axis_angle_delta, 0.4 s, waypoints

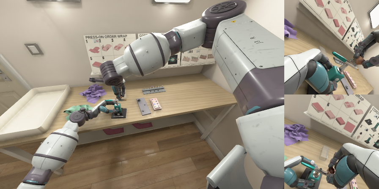R 703 -155 191, -1 2 -100, 83 -56 -2, 16, tips 21 37 153, 30 77 155, 6 70 154. L 725 -117 69, -44 -86 -26, -89 45 0, 30, tips 21 -33 153, 29 -83 155, 6 -83 155. Camera 207 -42 608, 67 -38 -64, -50 -87 0

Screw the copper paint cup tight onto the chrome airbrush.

right position: 0.0 0.1 0.0; rotation: -0.03 0.01 -1.00 45.1; gripper: 0.1; thumb: 0.3 1.7 -0.5; index: -0.1 -1.3 -0.4; middle: 0.0 -0.3 -0.1
left position: 0.0 0.0 0.0; rotation: 0.25 -0.63 0.73 0.2; gripper: 1.5; thumb: 0.2 -2.6 -0.8; index: 0.0 1.9 -0.6; middle: 0.0 1.0 -0.3
